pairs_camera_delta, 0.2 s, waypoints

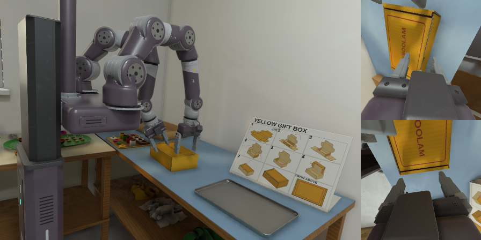R 25 135 1080, -14 95 27, 83 -3 56, 90. L -93 125 1141, 31 86 40, -80 47 -38, 56. Base. Camera 435, 9 -98 -18

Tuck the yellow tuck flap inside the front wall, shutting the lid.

R: position x=-22 y=-48 z=-69 rotation rx=-0.2 ry=+0.1 rz=-0.2 | L: position x=-62 y=-67 z=+26 rotation rx=-0.1 ry=+0.6 rz=+0.6 grip=+23 | base forward=+0 left=+0 turn_left=+0.0
